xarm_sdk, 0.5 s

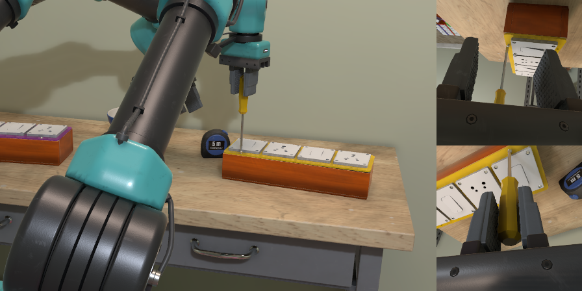R 764 20 212, 0 0 -100, 3 100 0, 20. L 761 163 147, -4 -53 -85, 100 -2 -4, 57. Camera -400 -595 506, 82 48 -31, 51 -86 3
right.set_servo_cartesian([763.8, 19.5, 211.7, -179.9, 0.2, 178.0])
right.set_gripper_position(185)
left.set_servo_cartesian([760.6, 162.8, 147.2, -177.3, 31.9, 90.2])
left.set_gripper_position(512)

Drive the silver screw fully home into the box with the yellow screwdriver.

right.set_servo_cartesian([765.0, 19.0, 215.2, -179.7, -0.1, 220.2])
right.set_gripper_position(0)
